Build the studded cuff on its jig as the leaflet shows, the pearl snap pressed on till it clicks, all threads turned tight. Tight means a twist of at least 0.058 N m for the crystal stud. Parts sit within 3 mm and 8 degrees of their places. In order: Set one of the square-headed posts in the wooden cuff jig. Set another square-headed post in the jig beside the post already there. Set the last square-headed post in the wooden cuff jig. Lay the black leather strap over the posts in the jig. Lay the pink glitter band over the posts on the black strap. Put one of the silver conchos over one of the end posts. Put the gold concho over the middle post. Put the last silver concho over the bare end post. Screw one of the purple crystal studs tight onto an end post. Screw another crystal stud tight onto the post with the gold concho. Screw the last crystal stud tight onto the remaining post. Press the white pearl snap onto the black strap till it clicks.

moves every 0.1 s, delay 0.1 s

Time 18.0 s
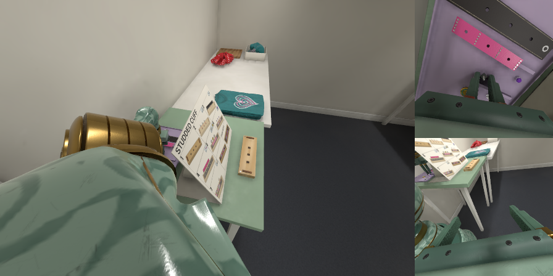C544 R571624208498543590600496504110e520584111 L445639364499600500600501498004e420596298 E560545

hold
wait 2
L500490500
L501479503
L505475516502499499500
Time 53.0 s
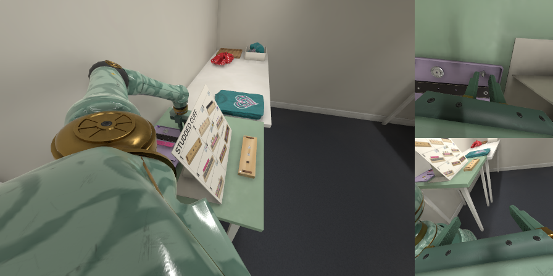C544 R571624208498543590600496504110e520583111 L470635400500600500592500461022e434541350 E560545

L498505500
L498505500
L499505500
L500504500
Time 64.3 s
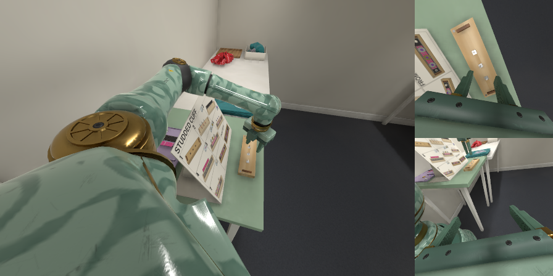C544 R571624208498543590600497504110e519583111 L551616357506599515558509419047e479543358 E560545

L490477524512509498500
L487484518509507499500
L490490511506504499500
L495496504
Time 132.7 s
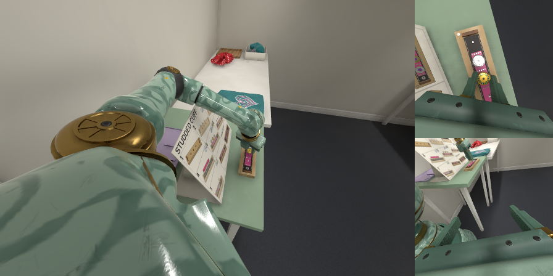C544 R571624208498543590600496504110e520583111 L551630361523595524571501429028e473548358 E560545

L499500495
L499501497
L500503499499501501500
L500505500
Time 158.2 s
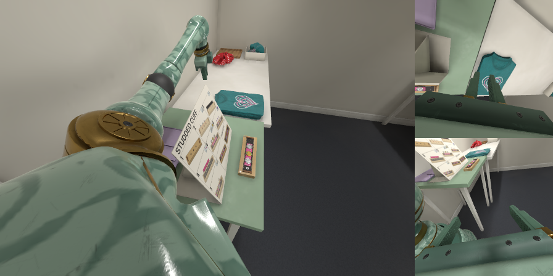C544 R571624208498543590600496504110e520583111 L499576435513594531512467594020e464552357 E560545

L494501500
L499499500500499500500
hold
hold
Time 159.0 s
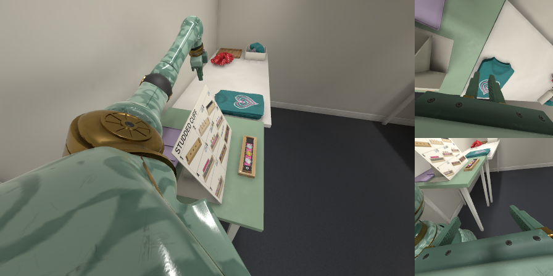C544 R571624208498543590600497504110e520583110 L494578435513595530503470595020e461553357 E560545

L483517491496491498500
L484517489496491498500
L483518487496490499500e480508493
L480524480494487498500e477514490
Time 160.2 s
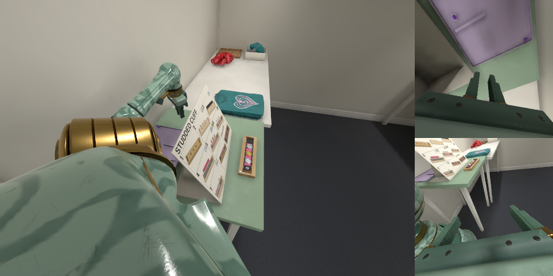C544 R571624208498543590600496504110e520583110 L468612398505599512439493579020e428578333 E560545

L492532443493482501500e481516462
L495531449494484501500e485514465
L496530456494486501500e490513470
L499528471495490500500
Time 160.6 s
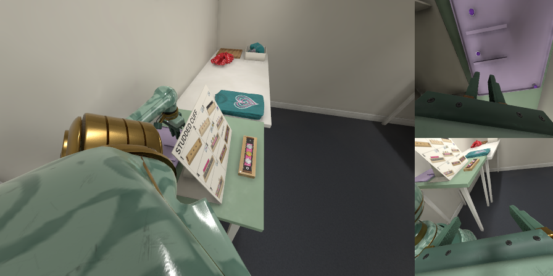C544 R571624208498543590600496504110e520583111 L464625375501600504420498560020e419586317 E560545

L501524486497495500500
L500514496
L500505499
hold
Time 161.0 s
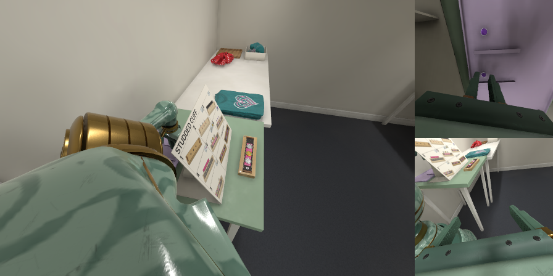C544 R571624208498543590600496504110e520583110 L463635367500600500415500552020e419590310 E560545

hold
L501501500
L501502500
L500504500
L500504500
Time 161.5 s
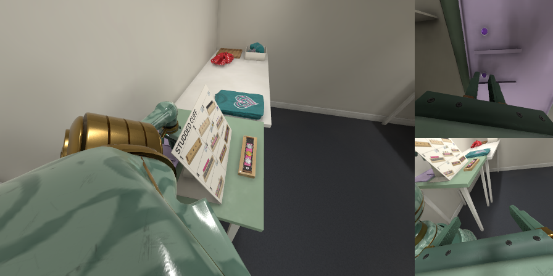C544 R571624208498543590600496504110e520583110 L463635367500600500415500553020e419590310 E560545

L500504500
L500504500
L500504500
L500504500
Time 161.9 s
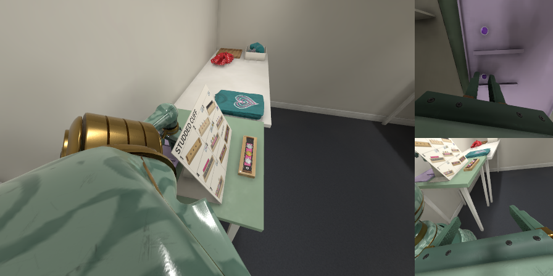C544 R571624208498543590600496504110e520583110 L463637367500600500415500553020e420591310 E560545

L500504500
L500504500
L500504500e505506496
L500504500e505506496
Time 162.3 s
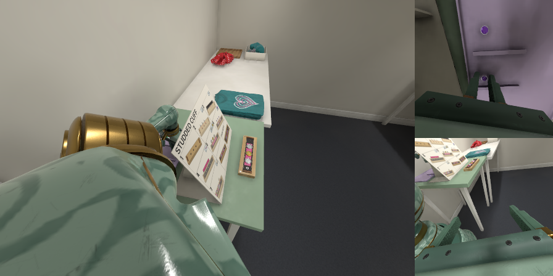C544 R571624208498543590600496504110e520583110 L463639367500600500415500553020e421592309 E560545

L500504500e502504497
L500500500
hold
hold
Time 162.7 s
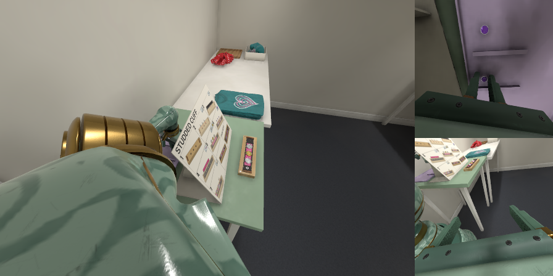C544 R571624208498543590600496504110e520583111 L463640367500600500415500553020e422593309 E560545

hold
hold
hold
L499498500
L499497500
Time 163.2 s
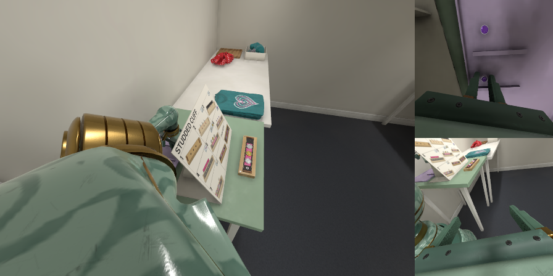C544 R571624208498543590600496504110e520583110 L463640367500600500415500553020e422593309 E560545

hold
hold
L499499500501500500479
hold
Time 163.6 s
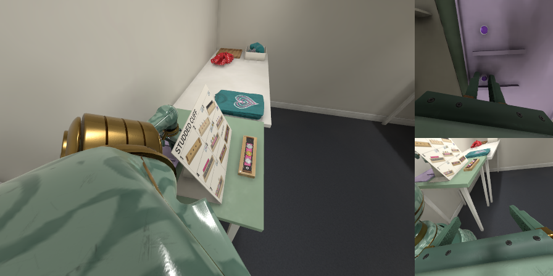C544 R571624208498543590600496504110e520583110 L463639367500600500415500553020e421593309 E560545

L500500500500500500500
hold
hold
hold
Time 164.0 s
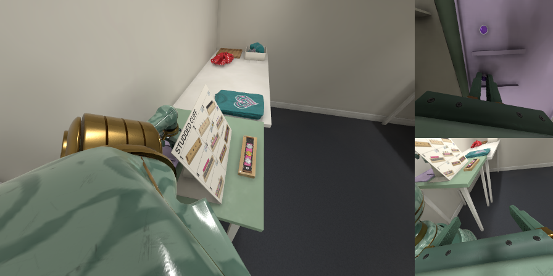C544 R571624208498543590600496504110e520583110 L463639367500600500415500553012e421593309 E560545

L500490500
L500480502
L501475513501498499500
L502475526502496499500e502487523
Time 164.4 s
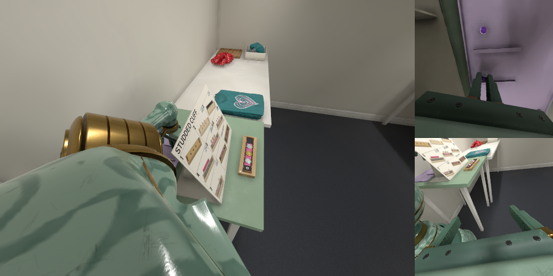C544 R571624208498543590600496504110e520583111 L463634368500600501415500552012e419590310 E560545

L503474540503494498500e509487530
L505473551505493498500e514485536
L507473556505493498500e518483538
L508472557506493498500e522482537
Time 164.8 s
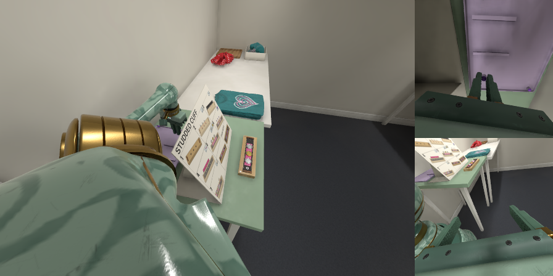C544 R571624208498543590600496504110e520583110 L465623387502600505410500544012e423584323 E560545

L510471557506492497500
L512471555506492496500
L515469554507491496500
L518467552507491496500
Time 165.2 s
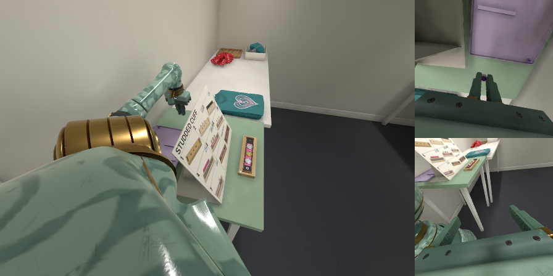C544 R571624208498543590600496504110e520583111 L470611411506599513406502533012e433574339 E560545

L521466547507491495500e527468527
L522465541508490495500
L521468532507491495500
L519473523506492496500
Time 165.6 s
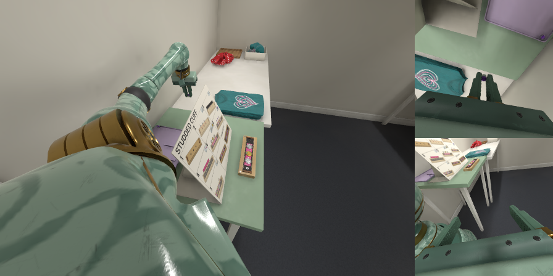C544 R571624208498543590600496504110e520583110 L479596430510597523402505519012e445560351 E560545

L518477515505493496500
L518481508504495497500
L517483505504495497500
L514484504503495497500
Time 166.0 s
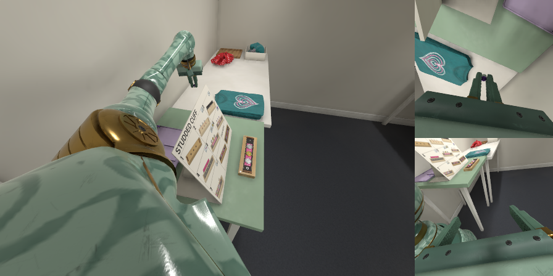C544 R571624208498543590600496504110e520583111 L487587435512595530401510511012e453556355 E560545

L509489502502497498500
hold
hold
hold
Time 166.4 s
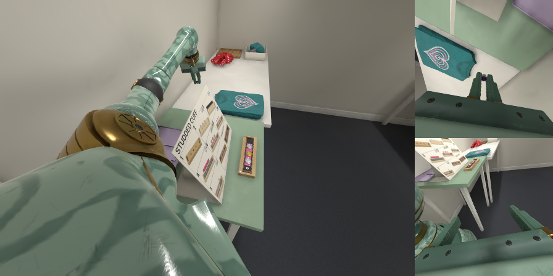C544 R571624208498543590600496504110e520583111 L490583436513594532401512507012e455555355 E560545

hold
L501499500
L505499499
L511499498
L517499497500501499500e506497503
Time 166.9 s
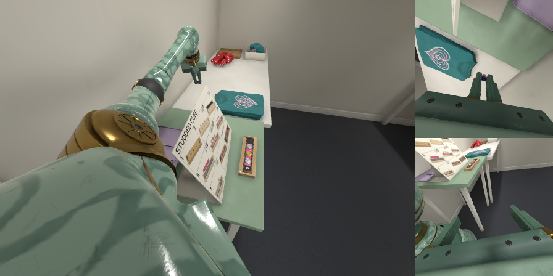C544 R571624208498543590600496504110e520583110 L492583436513594532401511507012e456555355 E560545

L523499496e507497502
L529497494e512496504
L536497492499501499500e515495503
L542497489e517494503
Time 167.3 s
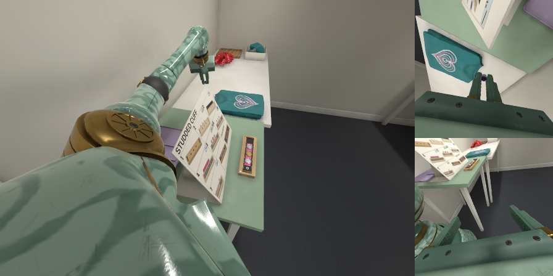C544 R571624208498543590600496504110e520583110 L503583434514594532401512508012e460554356 E560545

L546496486499502499500e519494502
L549495482e520493502
L552495479499501498500e520491502
L553496476499501498500e519488502
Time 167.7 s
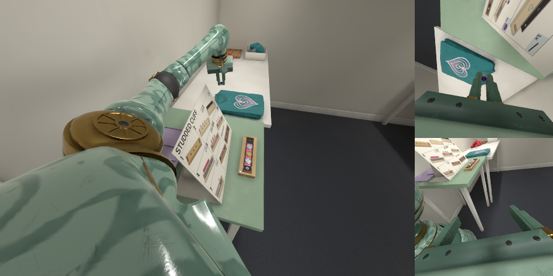C544 R571624208498543590600496504110e520583111 L523581427515594531401513510012e468551357 E560545

L552496473499502499500e519489500
L549496470e518487500
L545497468499500498500e514485500
L541499467e513483500
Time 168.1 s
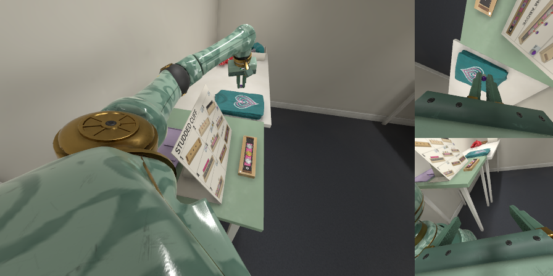C544 R571624208498543590600496504110e520583110 L545579414517594530402514511012e477546358 E560545

L534500468499499498500e511483500
L528502469498498499500e509482499
L522504471498498499500e506481499
L516504475499497499500e505480499
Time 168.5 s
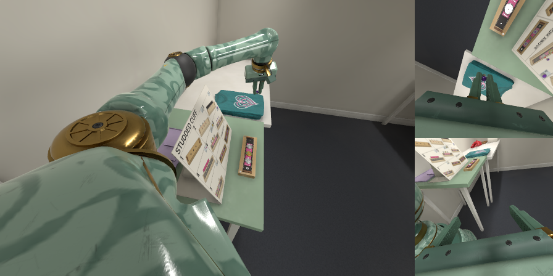C544 R571624208498543590600497504110e520583111 L559580400518594529402517508012e482538357 E560545

L510505479499495499500e501482498
L505506482499494499500e499483498
L500506485499494499500e499484499
L497505489499494499500e496486499
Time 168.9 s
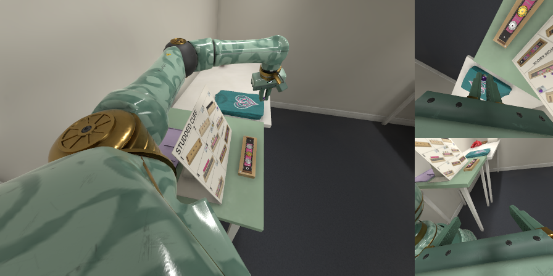C544 R571625208498543590600497504110e521583111 L563583392518594530402518500012e483531357 E560545

L495505492499494499500e497486499
L494504494499494499500e497488499
Re500500500 L494503496499495500500e498490499
L494503498499496500500e498494499
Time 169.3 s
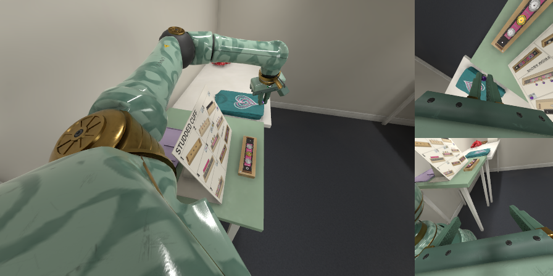C544 R571625208498543590600496504110e521583111 L561585389516594530402520491012e482525356 E560545

L496502498500497500500e498495499
hold
hold
L499499500
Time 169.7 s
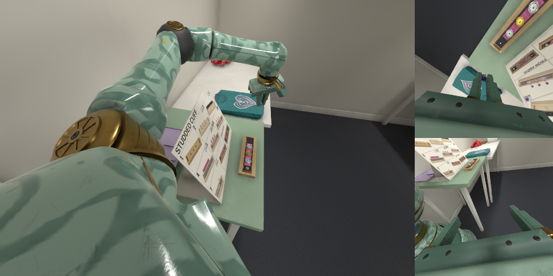C544 R571624208498543590600496504110e520583110 L559585388515594531403520487012e481522356 E560545

hold
hold
L499509500497495499500
L498519500495490499500
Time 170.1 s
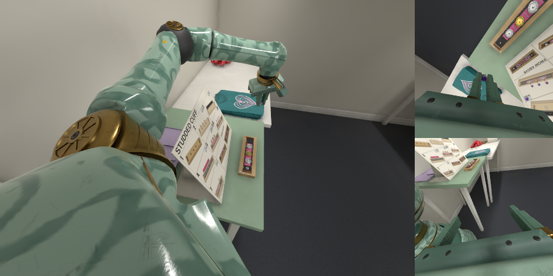C544 R571624208498543590600496504110e520583110 L559585388515594530403520487012e481522356 E560545

L497524500494489499500
L496526499493488499500
L495533494491483499500
L494541488489477499500
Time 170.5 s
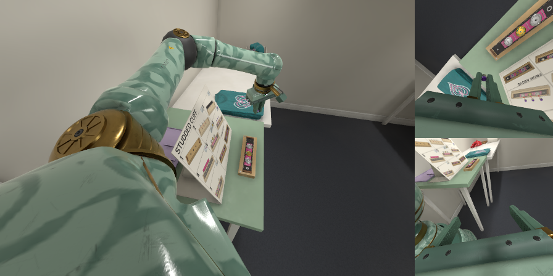C544 R571624208498543590600496504110e520583110 L558597388511597523408519467012e483526356 E560545

L493546479488473500500
L492548472487472501500e513514499
L492545468488473502500
L493540469490476503500
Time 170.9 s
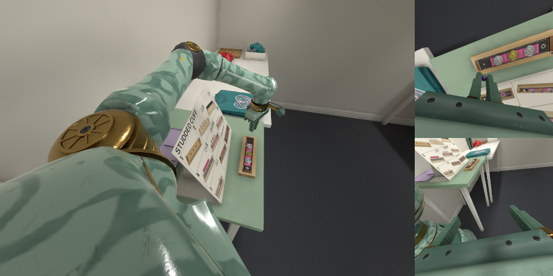C544 R571624208498543590600496504110e520583110 L555617378504600508429508430012e488532356 E560545

L496533478494484502500
L498525488496492501500
L499513496498497500500
hold
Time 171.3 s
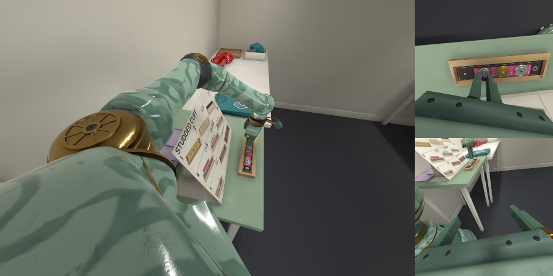C544 R571624208498543590600496504110e520583110 L553630370500600500445500417012e492538355 E560545

hold
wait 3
L500501500
L500502500
L500503500
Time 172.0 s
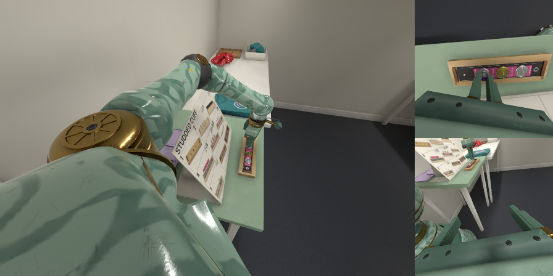C544 R571624208498543590600496504110e520583111 L553631370500600500445500416012e492539355 E560545

L500503501
L500503500
L500503500
L499502500
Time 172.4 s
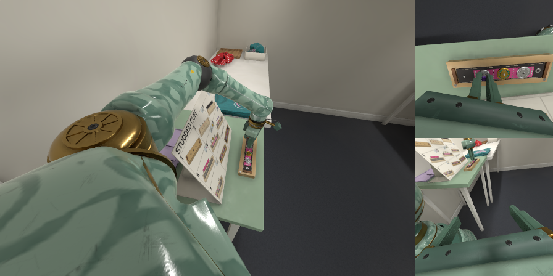C544 R571624208498543590600496504110e520583110 L553632370500600500445500417012e493540355 E560545

L500500500
hold
hold
hold
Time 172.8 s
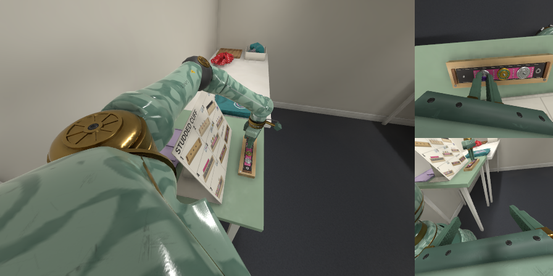C544 R571624208498543590600496504110e520583111 L553632370500600500445500417012e493540355 E560545

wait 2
L499500500501506500500
L499500500501527500500
L500501500500545500500
L500501500500552500500
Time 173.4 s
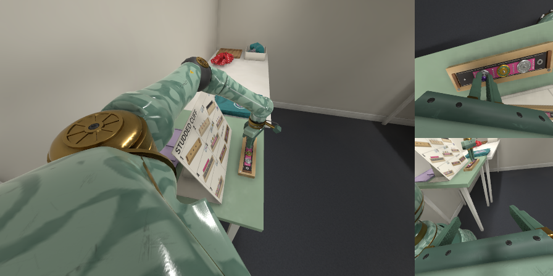C544 R571624208498543590600496504110e520583111 L553632370500600501424500434012e492541355 E560545

L500502500500553499500
L500502500500554499500
L500501500500554500500
L500501500500553500500
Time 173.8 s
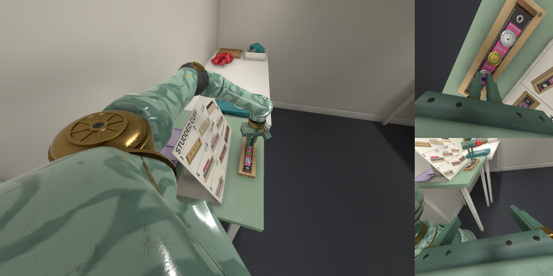C544 R571624208498543590600496504110e521583111 L553632370501600500400501508012e490544355 E560545

L500501500500554500500
L500501500500554499500
L500501500500554499500
L500501500500554500500
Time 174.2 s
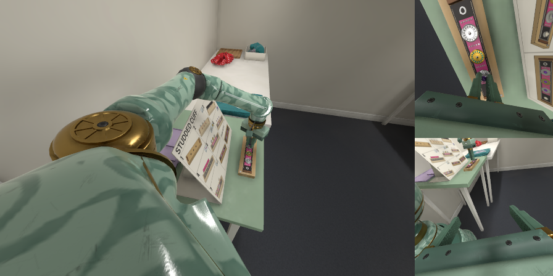C544 R571624208498543590600496504110e520583111 L553633370501600500437501578012e489547356 E560545

L500501500500554500500
L500501500500554500500
L500500500500553499500
L500500500501553499500
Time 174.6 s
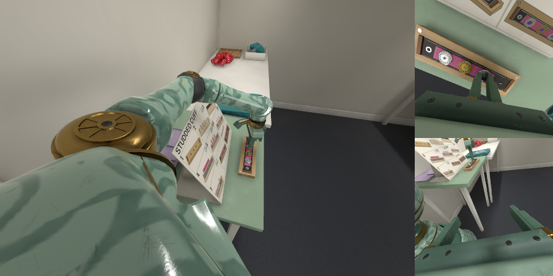C544 R571624208498543590600496504110e520583111 L553633370500600499513501599012e488550355 E560545

L500501500501553500500
L500501500501554500500
L500500500500553500500
L500500500500554500500
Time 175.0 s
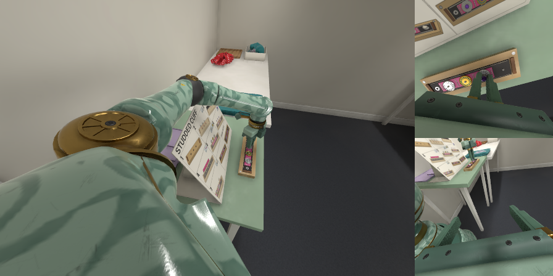C544 R571624208498543590600496504110e520583111 L553633370500600499581500559012e487553355 E560545

L500501500500554500500
L500501501500554499500
L499500501500553499500
L499500501501554499500
